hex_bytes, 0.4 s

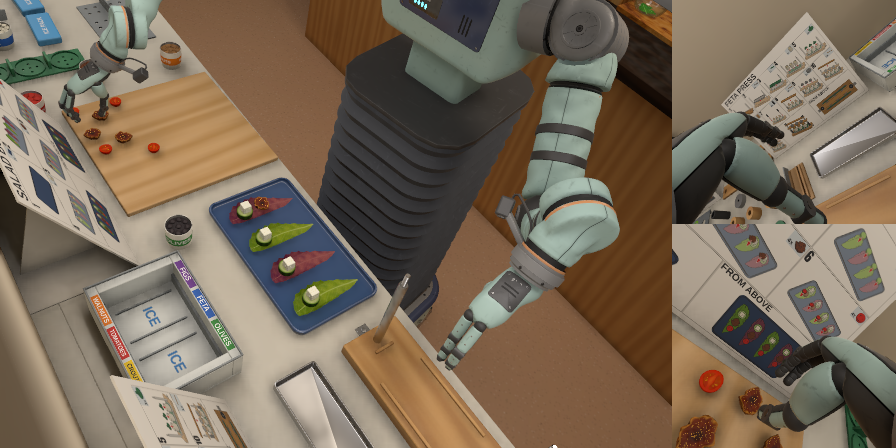R -358 835 912, 0 100 -1, -89 0 -45, 34, tips 13 16 104, 18 63 105, 4 62 105. L 282 622 362, 0 100 0, 69 0 73, 81, tips 13 10 103, 18 -89 104, 3 -90 105. Base. Camera 908, 13 76 64, 98 -17 0

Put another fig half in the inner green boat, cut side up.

80A8018DC80080080074F7FE7CF80080184780080083F801800800800800800800000800800800800800800800800800800800800
